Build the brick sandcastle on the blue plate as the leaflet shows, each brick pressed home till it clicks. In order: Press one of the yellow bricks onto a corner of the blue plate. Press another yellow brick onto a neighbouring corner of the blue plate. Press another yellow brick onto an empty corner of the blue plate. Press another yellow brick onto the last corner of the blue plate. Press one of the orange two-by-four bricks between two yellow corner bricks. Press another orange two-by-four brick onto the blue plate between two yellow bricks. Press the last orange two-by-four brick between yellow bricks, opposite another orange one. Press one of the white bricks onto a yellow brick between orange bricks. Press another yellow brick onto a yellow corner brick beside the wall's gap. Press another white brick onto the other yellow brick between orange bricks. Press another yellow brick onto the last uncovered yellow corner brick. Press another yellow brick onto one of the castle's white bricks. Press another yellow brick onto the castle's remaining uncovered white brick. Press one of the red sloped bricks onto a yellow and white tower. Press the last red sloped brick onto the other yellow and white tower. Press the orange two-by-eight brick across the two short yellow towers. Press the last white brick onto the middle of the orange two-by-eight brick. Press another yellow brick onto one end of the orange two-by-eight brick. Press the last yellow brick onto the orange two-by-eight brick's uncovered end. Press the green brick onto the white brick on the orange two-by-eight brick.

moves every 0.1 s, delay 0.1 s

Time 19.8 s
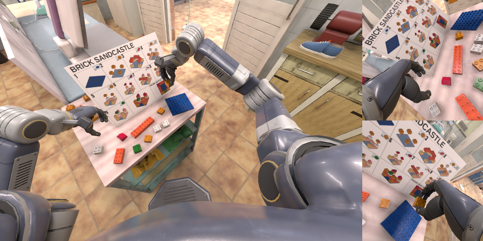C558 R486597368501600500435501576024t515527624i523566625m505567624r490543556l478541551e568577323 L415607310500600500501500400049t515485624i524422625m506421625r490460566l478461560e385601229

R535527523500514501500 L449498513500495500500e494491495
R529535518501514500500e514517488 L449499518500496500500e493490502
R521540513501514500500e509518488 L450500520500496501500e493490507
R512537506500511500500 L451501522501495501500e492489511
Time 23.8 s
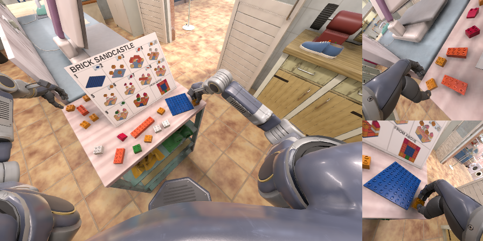C558 R518626364500600500459499591016t515534623i524565626m506565626r490542558l479541553e592599297 L347618352500600500526500403049t515485624i524422625m506421625r490460566l478461560e379584256

R500500499t500484502i500512500m500511500r500500502l500498502
R501496499t500481501i500510500l500498504
R501491499t500482501r500497504l500500503
R501485499t500491500m500502500r500498504l500500503
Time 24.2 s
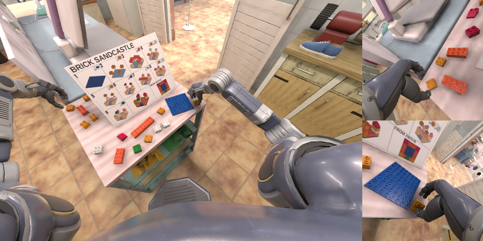C558 R518625364500600500459500591042t515518624i524575625m506575625r490542560l478540555e592599298 L347618352500600500526500403049t515485624i524422625m506421625r490460566l478461560e379584256

R501482499500499500500t500498500i500503500m500503500 L501499499
R502488499t500502500r500500502l500500502
Rr500500502
R502499500t500502500r500500502l500500501
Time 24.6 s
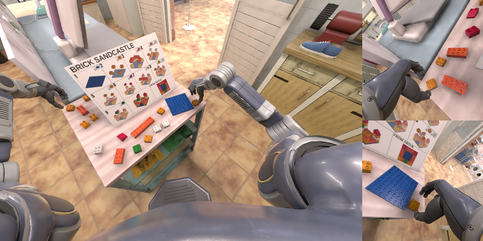C558 R519620364500600500458500591049t515514624i524578625m506578625r490540564l478540558e592597300 L347618352500600500526500403049t515485624i524422625m506421625r490460566l478461560e379584256

Rr500500502
hold
R501500499l501499501
R501501498
R501509497
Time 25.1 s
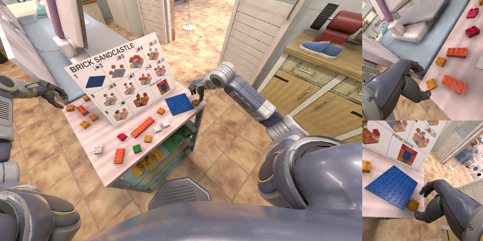C558 R519620364500600500458500591049t515515624i524578625m506579625r490540566l479539559e592596300 L347618352500600500526500403049t515485624i524422625m506421625r490460566l478461560e379584255

R501517497t500503500i500497500m500497500e500506494
R501520497500501500500t500507499i499496500m500496499r500501499
R501518498t500503500i500497500m500497500r500501500
R500513499t500509500i500490500m500490500
